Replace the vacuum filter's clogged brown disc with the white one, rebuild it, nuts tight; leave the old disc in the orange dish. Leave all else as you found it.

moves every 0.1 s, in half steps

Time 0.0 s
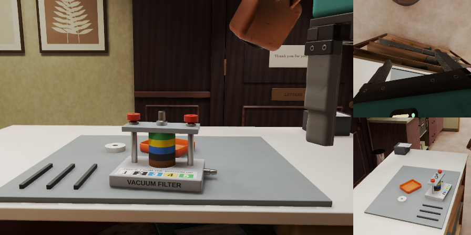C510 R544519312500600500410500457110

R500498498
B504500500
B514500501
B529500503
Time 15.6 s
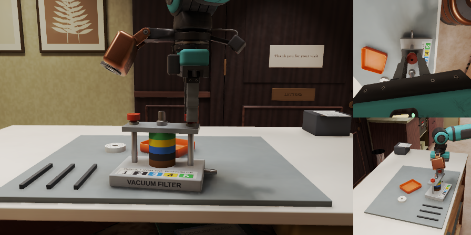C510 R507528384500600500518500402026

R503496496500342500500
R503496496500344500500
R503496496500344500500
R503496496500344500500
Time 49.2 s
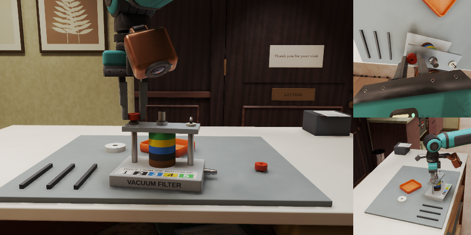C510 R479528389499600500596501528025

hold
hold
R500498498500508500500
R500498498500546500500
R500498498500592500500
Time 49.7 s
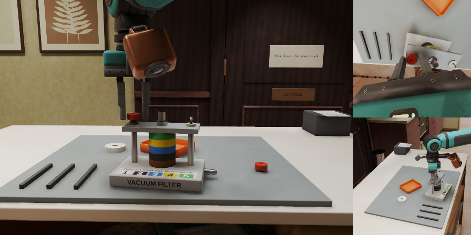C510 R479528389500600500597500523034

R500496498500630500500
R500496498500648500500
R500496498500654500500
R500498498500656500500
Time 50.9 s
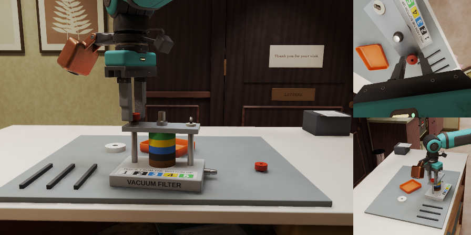C510 R479528389501600500446500416034

R500496498502658500500
R500498498502658500500
R500498498500658500500
R502498498500656500500
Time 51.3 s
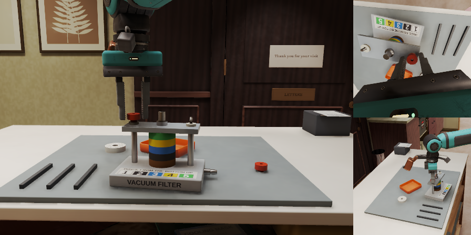C510 R479528389500600500401500484034

R502498498500656500500
R500498498500656500500
R500498498500656500500
R500498498500656500500
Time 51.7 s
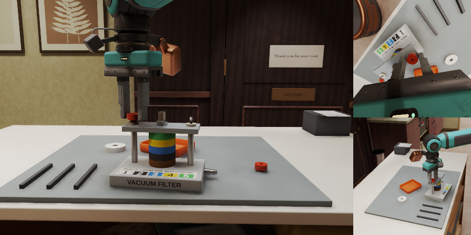C510 R479528389500600500421500562034

R500498498500656498500
R500498498500656498500
R500496498500656500500
R500498498500656500500
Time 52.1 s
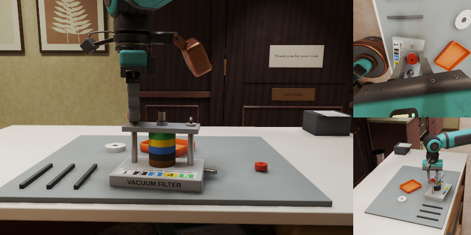C510 R479528389500600500493500600034

R502496498500656500500
R502498498498650500500
R500498498498612500500
R500498498
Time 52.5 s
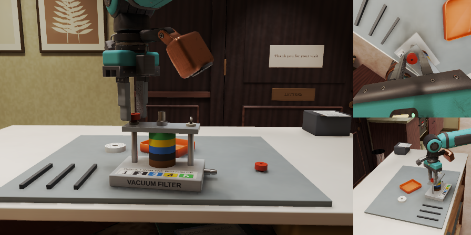C510 R479528389500600500566500575034

hold
R500496498500508500466
hold
hold
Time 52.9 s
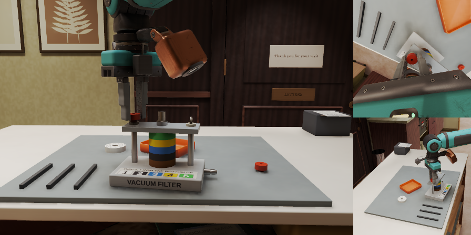C510 R479528389500600499574500567026

hold
R500498498500492500500
R500498498500452500500
R500498498500408500500
R500498498500370500500
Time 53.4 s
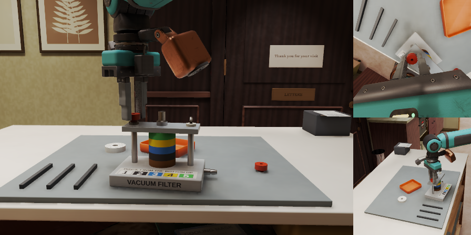C510 R479528389500600500561500579026

R500498498500352500500
R500498498500346500500
R500498498500344500500
R500498498500344500500
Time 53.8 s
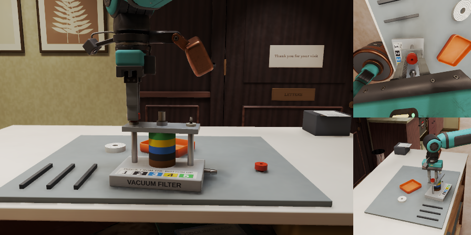C510 R479528389500600500497500600026

R501498496500344500500
R501498496500344500500
R501498496500344500500
R501498496500344500500
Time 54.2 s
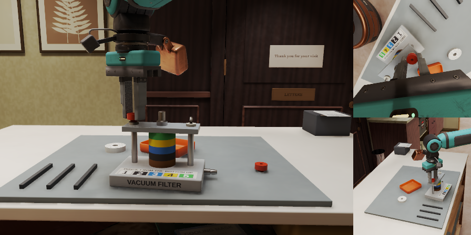C510 R479528389500600500418500557026

R501498496498344500500
R501498496498342500500
R503498496500342500500
R503498496500342500500
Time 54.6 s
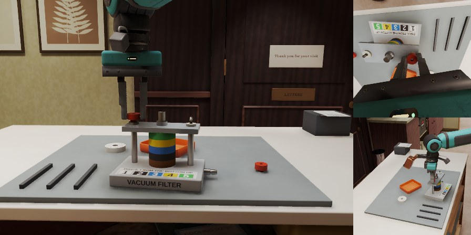C510 R479528389500600500401500488026

R503498496500344500500
R503498496500344498500
R503498496500344498500
R503498496500344498500
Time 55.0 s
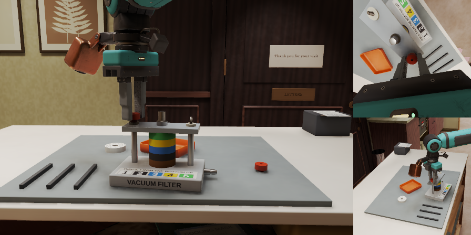C510 R479528389500600500451500413026

R503498496500344498500
R503498496500344498500
R503498496500344498500
R502498498500342498500
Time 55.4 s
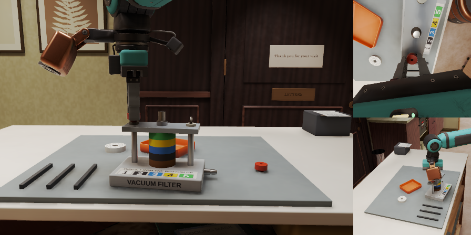C510 R479528389500600501532501405026

R502498498500342498500
R502498498500342498500
R502498498500344498500
R502498498500344498500
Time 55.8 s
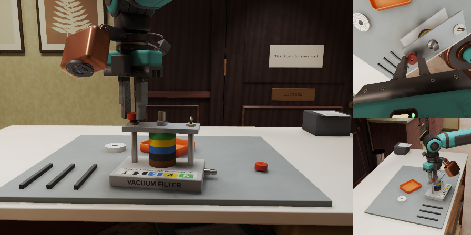C510 R479528389499600500587501451026

R502498498500352498500
R502498498500390498500
R502498498500434498500
hold
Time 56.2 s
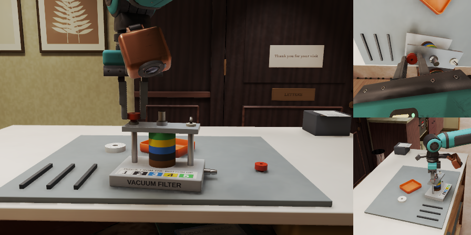C510 R479528389499600500597501524026

hold
hold
hold
R502498498500500500510
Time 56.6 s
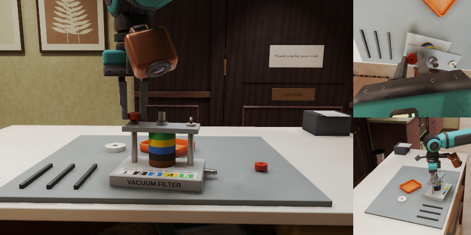C510 R479528389499600500596501528026

R502498498500500500508
hold
hold
R500496498500508498500
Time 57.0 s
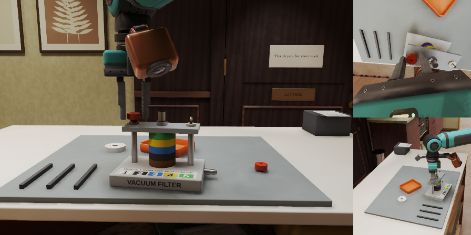C510 R479528389499600500596501528034

R500496498500546498500
R500498498500592500500
R500498498500630500500
R500498498500648500500
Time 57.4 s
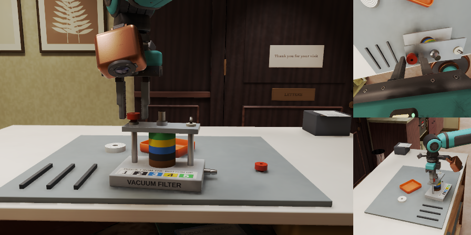C510 R479528389500600500599500483034

R500498498500654500500
R500498498502656500500
R500498498502656500500
R502496498502656500500
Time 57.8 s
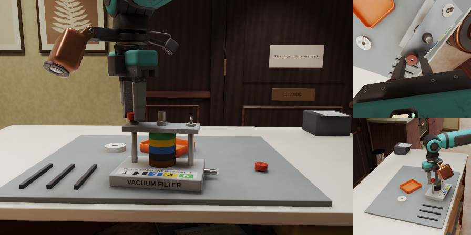C510 R479528389501600500554500416034

R502496498502656502500
R502498498502658502500
R500498498502658502500
R500498498500658500500
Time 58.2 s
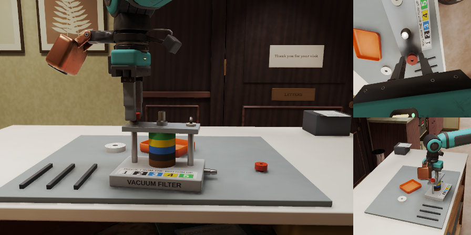C510 R479528389500600500474500403034

R500498498500656500500
R500498498500656500500
R500496498502656500500
R500496498502656500500
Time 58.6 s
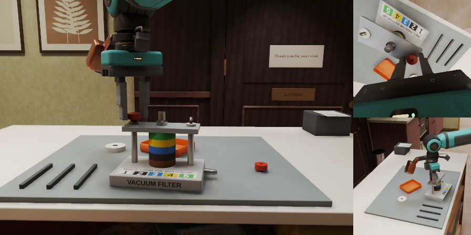C510 R479528389500600500416500445034

R502496498502656500500
R502498498500656500500
R502498498500656500500
R500498498500656500500
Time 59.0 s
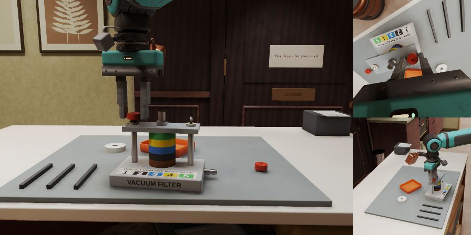C510 R479528389500600500406500535034

R500498498500656498500
R500498498500656498500
R500498498500658500500
R500498498500658500500
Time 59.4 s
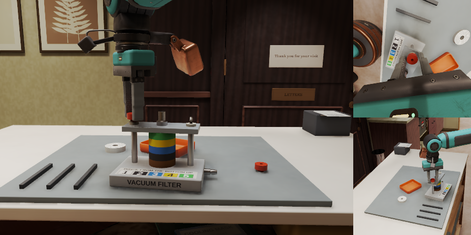C510 R479528389500600500463500593034

R500498498500658500500
R500496498498656500500
R500498498498656500500
R500498498500648500500
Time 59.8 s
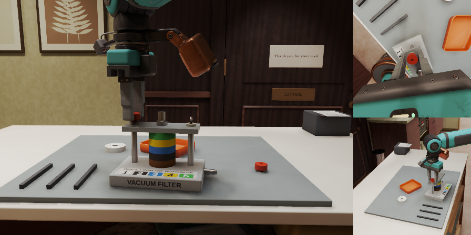C510 R479528389500600500543500590034

R502498498500610500500
hold
R502496498500526502500
R500498498500508502466
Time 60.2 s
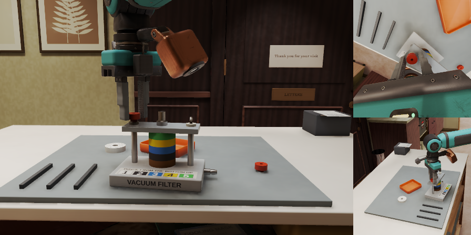C510 R479528389500600500574500568032

hold
R500498498
hold
R500498498500492500500
R500498498500454500500
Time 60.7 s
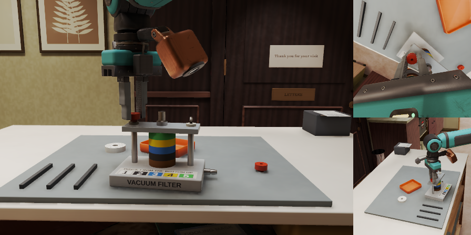C510 R479528389500600500574500568024

R500498498500408500500
R500498498500370500500
R500498498500352500500
R500498498500346500500
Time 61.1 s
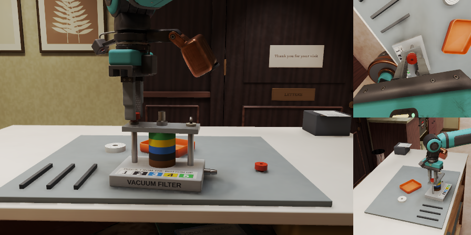C510 R479528389500600500517500598024

R500498498500344500500
R500498498500344500500
R500498498500344500500
R501498496500344500500
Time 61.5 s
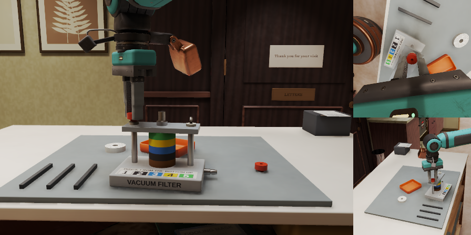C510 R479528389500600500439500579024

R501498496500344500500
R501498496500344500500
R501498496500344500500
R501498496500342500500
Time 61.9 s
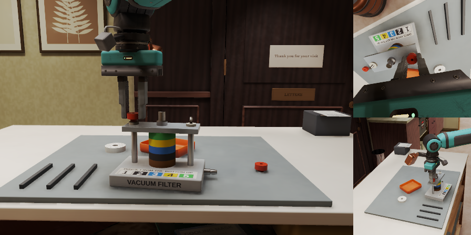C510 R479528389500600500400500509024

R501498496500342500500
R501498496500342500500
R503498496500344500500
R503498496500344500500
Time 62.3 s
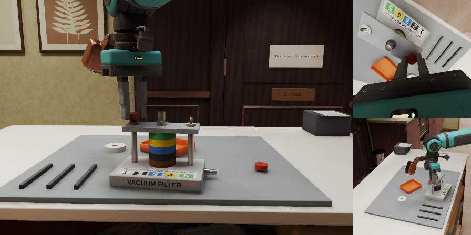C510 R479528389500600500427500432024

R503498496500344500500
R503498496500344500500
R503498496500344500500
R503498496500344500500
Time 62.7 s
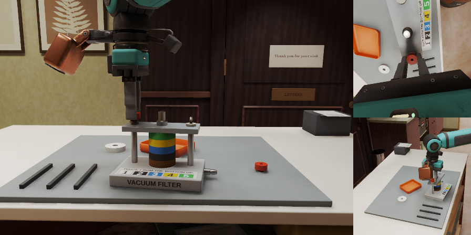C510 R479528389500600500501500400024

R503498496500344500500
R502498498500342500500
R502498498500342500500
R502498498500342500500
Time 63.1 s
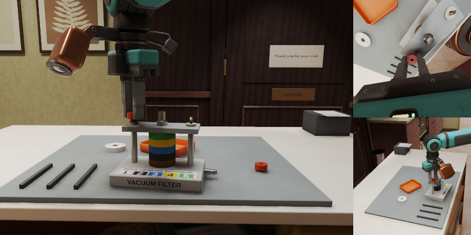C510 R479528389500600500575500434024

R502498498500344500500
R502498498500344500500
R502498498500352500500
R502498498500390500500
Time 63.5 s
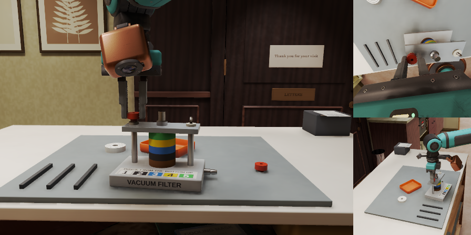C510 R479528389500600500600500509024

R502498498500434500500
hold
hold
hold
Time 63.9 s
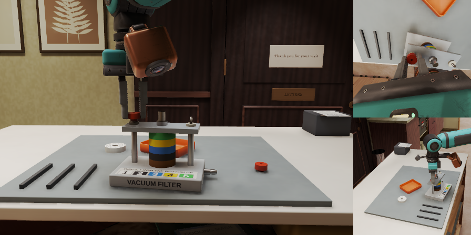C510 R479528389500600500596500528024

hold
R500498498500500500510
hold
hold
hold
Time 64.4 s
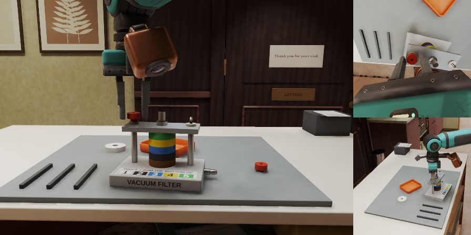C510 R479528389500600500596500528034

R502496498500508500500
R502496498500546500500
R502498498500592500500
R500498498500630500500
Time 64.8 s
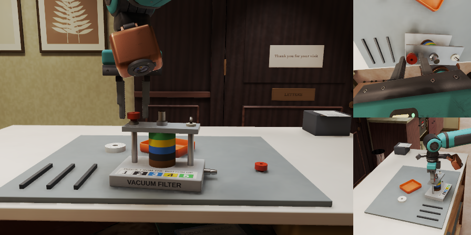C510 R479528389500600500600500502034

R500498498500648500500
R500498498502654500500
R500498498502656500500
R502498498502656500500
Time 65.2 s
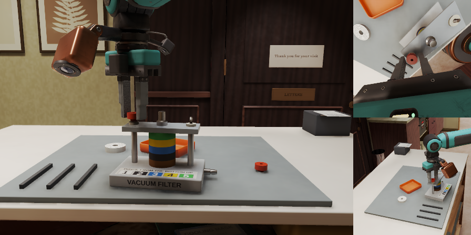C510 R479528389500600500571500429034

R502496498502656502500
R502496498500656502500
R500496498502658502500
R500498498500658500500
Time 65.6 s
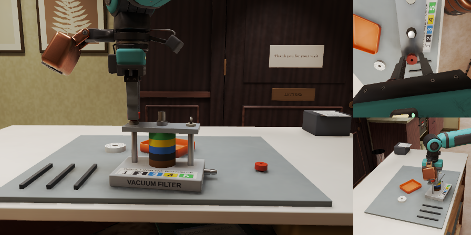C510 R479528389500600500495500400034

R500498498502658500500
R500498498500656500500
R500498498502656500500
R500498498502656500500
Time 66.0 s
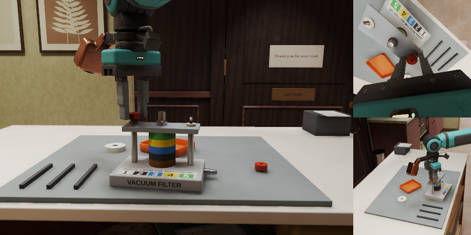C510 R479528389500600500423500437034

R502498498502656500500
R502496498500656500500
R502496498500656500500
R500498498500656500500
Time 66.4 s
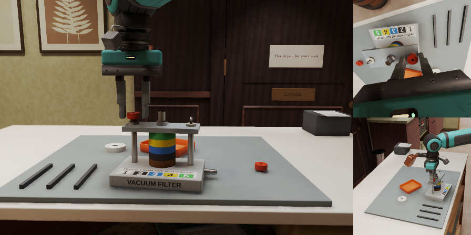C510 R479528389500600500400500504034

R500498498500656500500
R500498498500656500500
R500498498500658500500
R500498498500658498500
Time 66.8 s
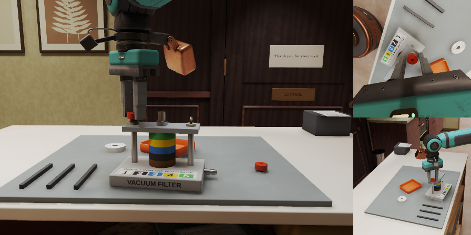C510 R479528389499600500444500583034

R500498498498658498500
R500498498498656500500
R500498498500656500500
R500498498500656500500
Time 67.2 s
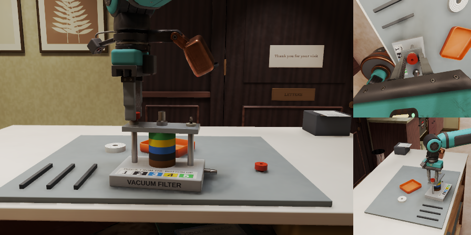C510 R479528389500600500514500599034

R500496498500648500500
R500496498500610500500
hold
R502498498
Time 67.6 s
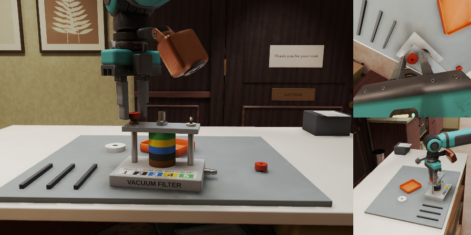C510 R479528389500600500572500570034

R502498498500508500466
hold
hold
hold
R500498498500492500500
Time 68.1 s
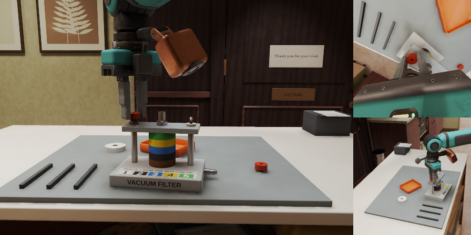C510 R479528389500600500574500567026

R500498498500454500500
R500498498500408500500
R500498498500370500500
R500498498500352500500
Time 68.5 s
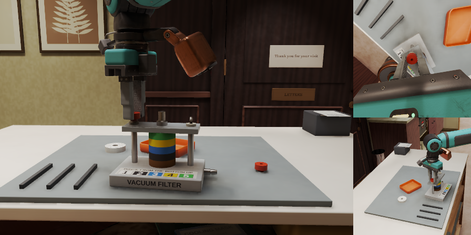C510 R479528389500600500546500589026

R500498498500346500500
R500498498500344500500
R500498498500344500500
R500498498498344500500
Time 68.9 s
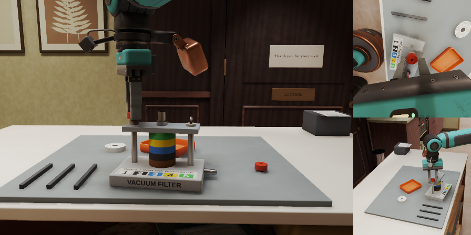C510 R479528389500600500457500590026

R501498496500344500500
R501498496500344500500
R501498496500344500500
R501498496500344500500
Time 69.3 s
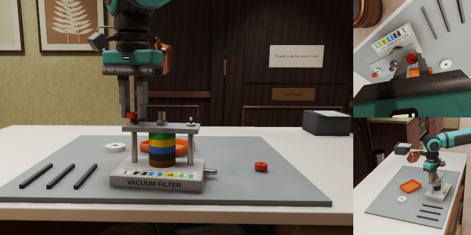C510 R479528389500600500404500529026

R501498496500344500500
R501498496500342498500
R503498496500342498500
R503498496500342498500
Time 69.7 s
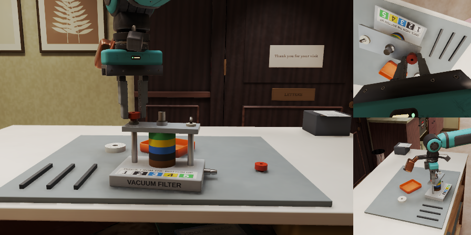C510 R479528389500600501414500448026

R503498496500344500500
R503498496500344500500
R503498496500344498500
R503498496500344498500
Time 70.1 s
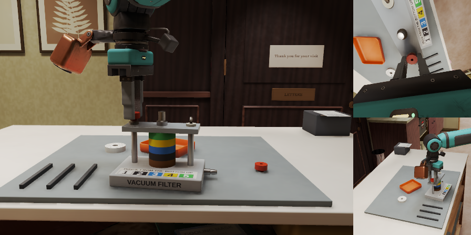C510 R479528389500600501470500404026

R503498496500344498500
R503498496500344498500
R503498496500344498500
R502498498500342498500
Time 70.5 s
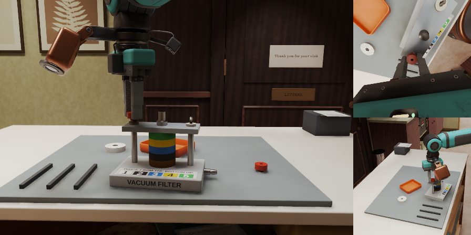C510 R479528389499600500559501419026

R502498498500342498500
R502498498500342498500
R502498498500344498500
R502498498500352498500
